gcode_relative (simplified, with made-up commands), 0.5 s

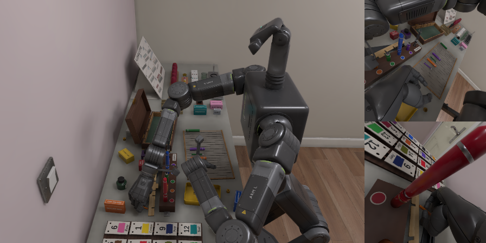R 473 160 -4, 13 1 -99, 34 94 6, 0, tips 18 37 106, 19 54 107, 7 44 67, -10 41 60, -21 41 54. L 205 45 126, -72 -46 -52, -69 59 43, 11, tips 15 -29 124, 15 -65 125, 6 -44 75, -10 -40 66, -21 -39 60. Base. Camera 310 999 980, 1 -83 -56, -100 -2 2

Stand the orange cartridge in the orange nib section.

T1 G91 G1 X0.1 Y0.4 Z7.5
T2 G91 G1 X0.0 Y0.0 Z0.0 A0.0 B0.0 C0.0 S11.1
